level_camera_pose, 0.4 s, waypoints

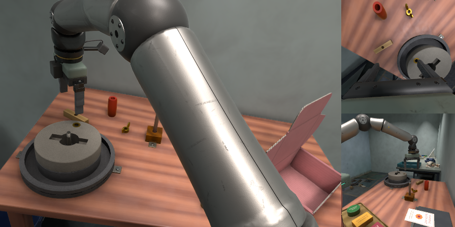R -204 431 626, 0 100 0, 60 0 -80, 106. Camera 1363, 10 56 82, 98 -18 0
R449608407500600500560500420106

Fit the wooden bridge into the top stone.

R447619422500600501581501441106
